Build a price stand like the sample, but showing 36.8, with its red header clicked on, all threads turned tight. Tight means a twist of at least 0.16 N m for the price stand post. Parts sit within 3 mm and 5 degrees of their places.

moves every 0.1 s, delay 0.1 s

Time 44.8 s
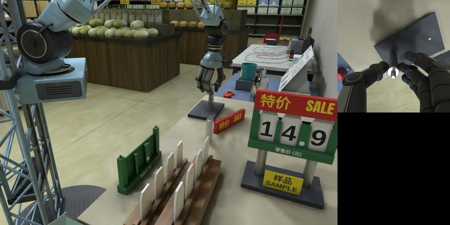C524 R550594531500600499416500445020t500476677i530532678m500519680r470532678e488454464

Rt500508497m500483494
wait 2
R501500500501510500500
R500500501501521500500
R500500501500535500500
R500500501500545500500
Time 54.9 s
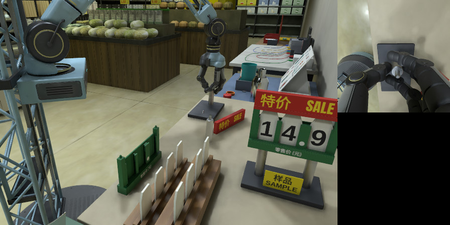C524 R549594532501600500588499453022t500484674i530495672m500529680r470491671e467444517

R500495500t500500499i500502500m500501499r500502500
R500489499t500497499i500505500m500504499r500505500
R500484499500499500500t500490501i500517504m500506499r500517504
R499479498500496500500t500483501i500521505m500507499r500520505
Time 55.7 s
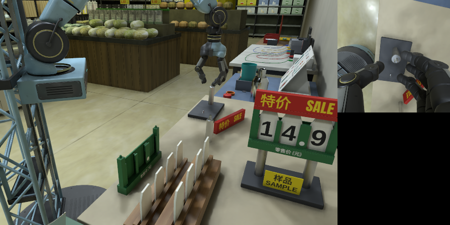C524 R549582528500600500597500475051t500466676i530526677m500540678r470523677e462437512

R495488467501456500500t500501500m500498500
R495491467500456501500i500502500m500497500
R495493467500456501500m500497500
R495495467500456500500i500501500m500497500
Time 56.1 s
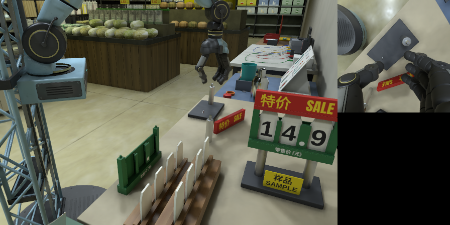C524 R547577515500600501593500537048t500466676i530531678m500537678r470531678e461432497

R495496466500457500500m500497500
R495497466500457501500m500497500
R495498466500457501500m500497500
R495499466500456500500m500497500
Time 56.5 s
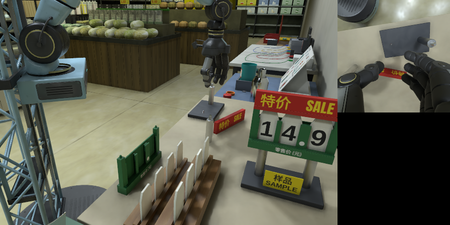C524 R544576501499600501554500584045t500466676i530531678m500534678r470531678e460429484

R495499466500456500500
R495500467500456500500
R495500467500457500500
R495501466500457500500
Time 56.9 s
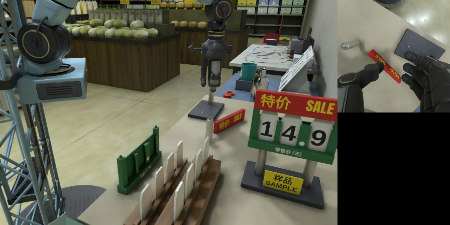C524 R543576487499600500494500600042t500466676i530531678m500531678r470531678e459428471

R495502466500457501500
R495503466500456501500
R495504467500456500500
R495504467501457500500
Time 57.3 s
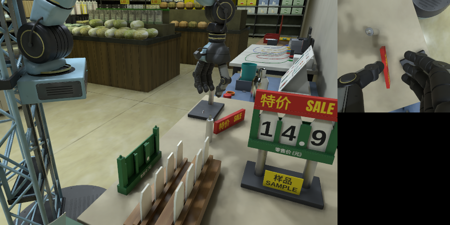C524 R540576473499600500437499578042t500466676i530531678m500531678r470531678e458428459

R495505467501457500500
R496507466500456500500
R495509466500456500500
R495511466500458500500
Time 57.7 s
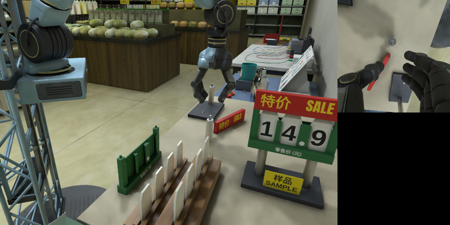C524 R538579459499600500403499526042t500466676i530531678m500531678r470531678e456429445

R496514471500470500500
R497515480500484500500e502511473
R498511491e502509481
Re501504491
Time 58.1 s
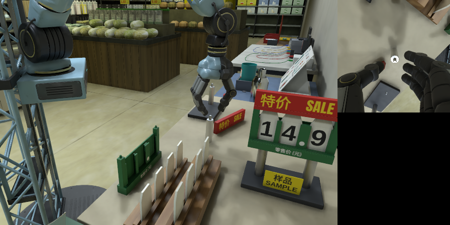C524 R537584449499600500401499489042t500466676i530531678m500531678r470531678e456433433

hold
hold
R499506500
R499512501e505507493
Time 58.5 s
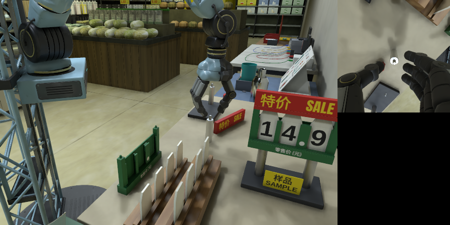C524 R537585449499600500401499490042t500466676i530531678m500531678r470531678e456434430

R499518502e508512486
R499520500e509515483
R500520500e509515483
R500518501
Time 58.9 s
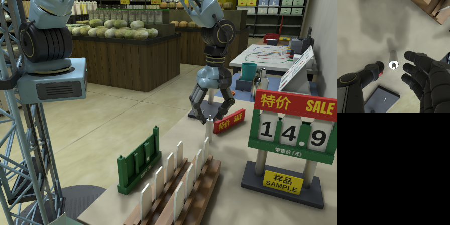C524 R536593449499600500401499490042t500466676i530531678m500531678r470531678e459439426

R500515500
R500510500500500499500
R500506500
hold
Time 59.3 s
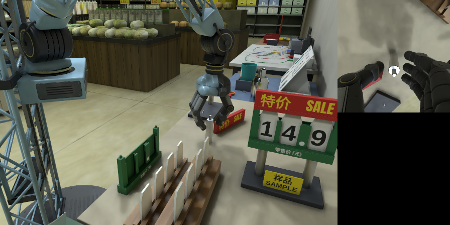C524 R536598449500600500401500490042t500466676i530531678m500531678r470531678e462443423

hold
hold
Rt500511500m500489500
Rm500491501
Rm500491501
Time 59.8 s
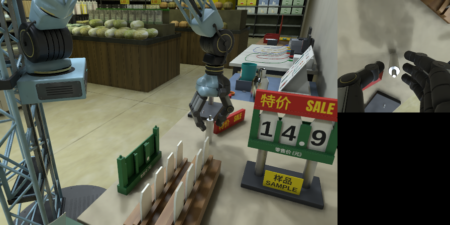C524 R536598449500600500400500490041t500466676i530531678m500531678r470531678e462443423

Rm500490499
Rt500502500
Rt500503500m500488498
Rt500505499m500487497
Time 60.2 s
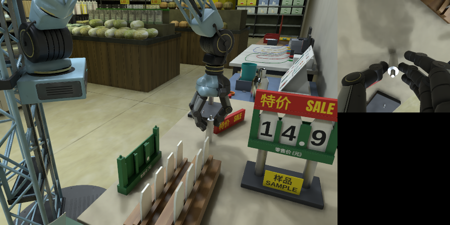C524 R536598449500600500400500490021t500475676i530531678m500520679r470531678e462443423

Rt500507499m500487497
R500500500t500509498m500485495
Rt500512497m500483493
Rt500513495
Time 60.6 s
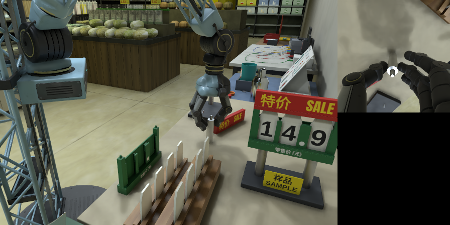C524 R536598449500600500400500490020t500475677i530531678m500518680r470531678e462443423

hold
R500499500
R500494500
R500487502
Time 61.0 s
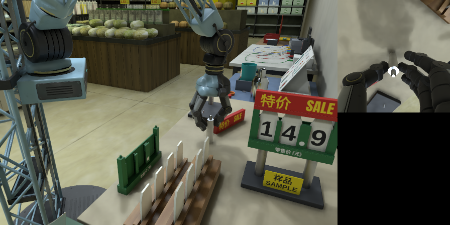C524 R536598449500600500400500490019t500477676i530531678m500519680r470531678e462443423

R500479508500498500500
R500475516500496500500e489492498
R500474528500494500500e491495498
R500477538500492500500
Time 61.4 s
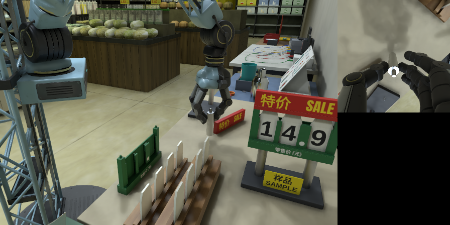C524 R536591453500600500401500487019t500477676i530531678m500519680r470531678e459439424

R500481550500491500500
R501485557500491500500
R501490560501490501500
R501494560501490501500
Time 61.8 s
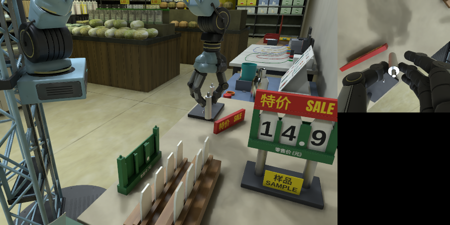C524 R537583471500600500403500476019t500477676i530531678m500519680r470531678e459437430

R500499558501491500500
R500502554500491500500
R500506546500492500500
R501510537501494500500
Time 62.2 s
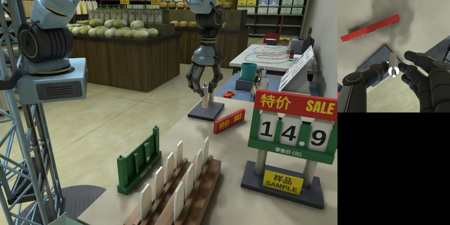C524 R537582492500600500406500465019t500477676i530531678m500519680r470531678e466439439

R500514525501496499500
R500514515
R500509507
hold
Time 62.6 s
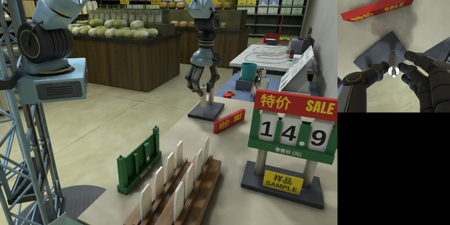C524 R537586506500600500410500457019t500477676i530531678m500519680r470531678e473442445

hold
hold
R498501498
R496502495
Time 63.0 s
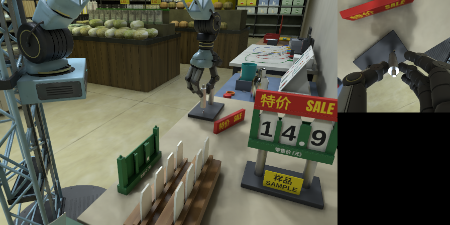C524 R537588507500600500410500457019t500477676i530531678m500519680r470531678e473443445

R498502493
R501502494
R502503495
R501503497
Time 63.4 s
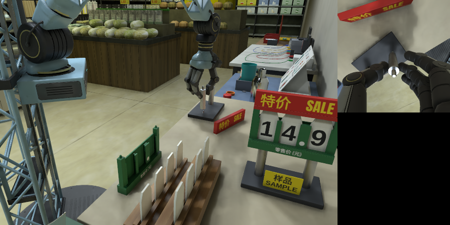C524 R536589505500600500410500457019t500477676i530531678m500519680r470531678e473443444

R500501498
hold
hold
R500500500
R500501500
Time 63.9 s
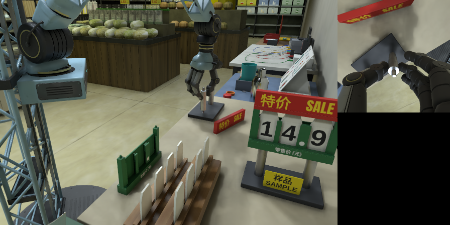C524 R537590504500600500410500457019t500477676i530531678m500519680r470531678e473443444

R500502500
R500502500
R500502500
hold
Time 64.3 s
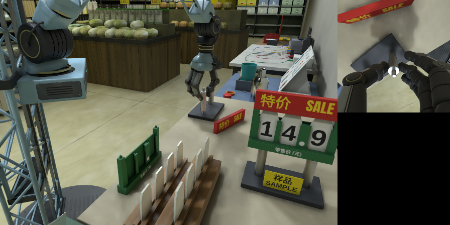C524 R537590504500600500410500457019t500477676i530531678m500519680r470531678e474444444

R500501500
R500501500
R500502500
hold
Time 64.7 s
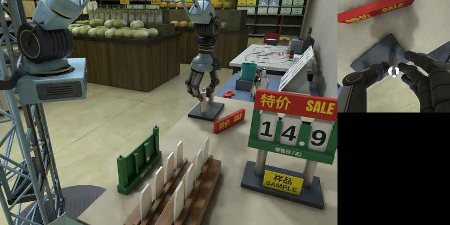C524 R537591504500600500410500457019t500477676i530531678m500519680r470531678e474444444

R500501500
R501502500
R502502501
R502502501
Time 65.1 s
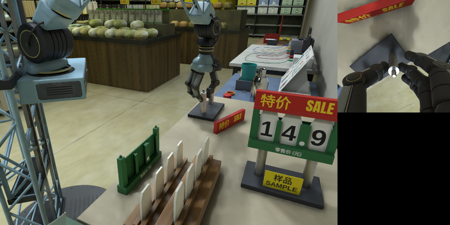C524 R537592504500600500410500457019t500477676i530531678m500519680r470531678e474444444

R501502501
R500499500
hold
R500499500
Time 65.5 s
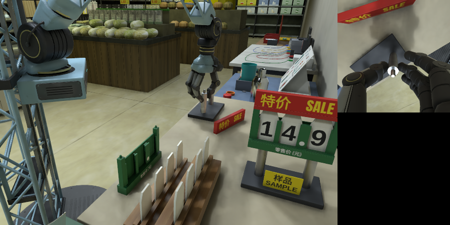C524 R537592504500600500410500457019t500476676i530531678m500519680r470531678e475445444

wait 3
R500499500500502500500
R500499500500510500500
R500499501500520500500
R500499501500534500500
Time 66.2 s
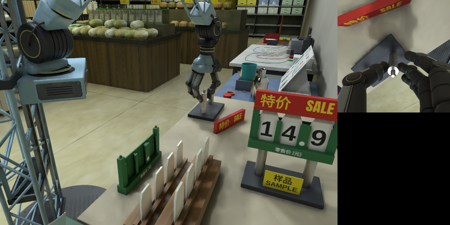C524 R537593505500600500406500466019t500476676i530531678m500519680r470531678e475445445

R500499501500546500500
R500499501500552499500
R500499501500553499500
R500499501499552500500
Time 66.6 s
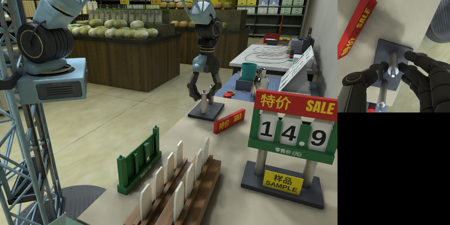C524 R537593505500600500404500529019t500476676i530531678m500519680r470531678e473441453

R500500501499552500500
R500500501500553500500
R500499500500554499500
R500500500500555500500t500501500m500495498
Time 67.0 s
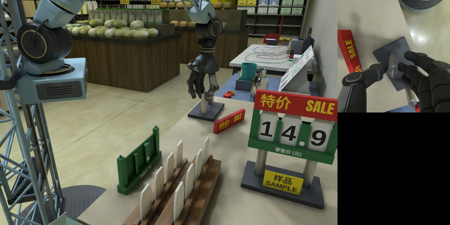C524 R538593505500600501450499587019t500476676i530531678m500518680r470531678e471437464

R500500500499554500500t500502500m500491497
R500500500499554500500t500504499m500488495
R500500500499555500500t500506498m500486494
R500500500500555500500t500508498m500483494
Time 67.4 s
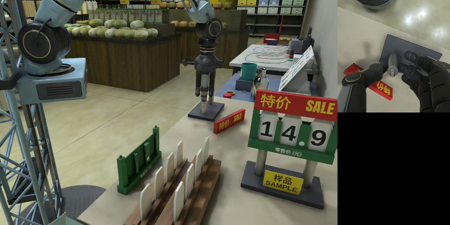C524 R538593505500600500516500599020t500475677i530531678m500518679r470531678e469435475

R500500499500555500500t500510497m500483493
R499500499500555500500
R499500500499555500500
R498500500499555500500
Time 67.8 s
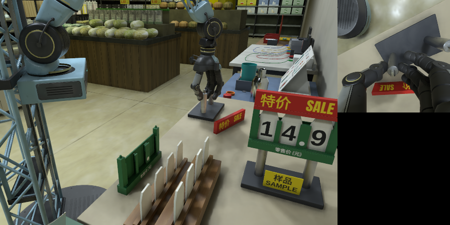C524 R538593505500600500586500550019t500476676i530531678m500518679r470531678e467434484

R498500500499555500500
R498500500500555500500
R498501500500554500500t500502499m500493498
R498501500500555501500t500503499m500489497
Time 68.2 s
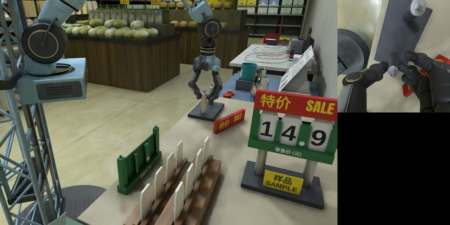C524 R538593504500600500597500474019t500476676i530531678m500519679r470531678e465434494

R498501501500555501500t500504498m500485495
R498501501499555501500t500506498m500483494
R497501501499554500500t500507497
R497501501499554500500t500508497
